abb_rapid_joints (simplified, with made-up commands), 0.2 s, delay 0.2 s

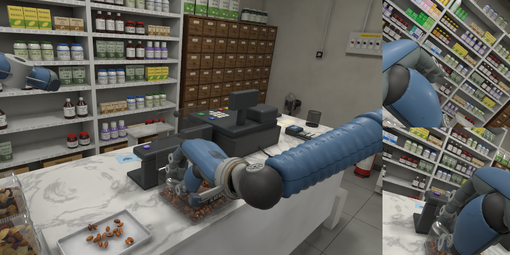R joints 83 50 73 118 0 79 -64, 776 -280 123, 59 -1 -81, 76 -34 56, 14, tips 26 54 198, 42 96 200, 11 92 199, -19 69 90. L joints 135 51 44 128 -4 40 12, 714 102 480, 45 -86 -25, -89 -41 -20, 154, tips 26 17 196, 37 -167 198, 7 -168 200, -22 -169 194. Torso joints 253. Camera 282 133 523, 69 -63 -34, -66 -75 7
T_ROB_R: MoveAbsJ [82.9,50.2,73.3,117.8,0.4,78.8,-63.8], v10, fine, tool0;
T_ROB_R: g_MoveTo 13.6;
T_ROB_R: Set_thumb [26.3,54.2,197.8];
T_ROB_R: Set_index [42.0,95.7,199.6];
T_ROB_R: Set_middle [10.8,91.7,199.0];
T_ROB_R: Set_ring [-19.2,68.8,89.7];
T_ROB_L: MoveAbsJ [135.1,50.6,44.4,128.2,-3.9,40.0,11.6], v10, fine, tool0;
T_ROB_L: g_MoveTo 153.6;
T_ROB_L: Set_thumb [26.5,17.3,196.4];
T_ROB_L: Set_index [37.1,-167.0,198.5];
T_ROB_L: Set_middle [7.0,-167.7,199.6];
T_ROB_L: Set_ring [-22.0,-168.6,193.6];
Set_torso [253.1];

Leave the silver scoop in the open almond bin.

T_ROB_R: MoveAbsJ [82.8,50.4,73.3,117.8,0.3,78.5,-63.6], v10, fine, tool0;
T_ROB_R: g_MoveTo 25.0;
T_ROB_R: Set_thumb [26.6,46.7,198.1];
T_ROB_R: Set_index [41.5,104.1,199.8];
T_ROB_R: Set_middle [10.8,100.6,199.1];
T_ROB_R: Set_ring [-19.2,67.8,92.1];
T_ROB_L: Set_thumb [26.4,17.3,196.4];
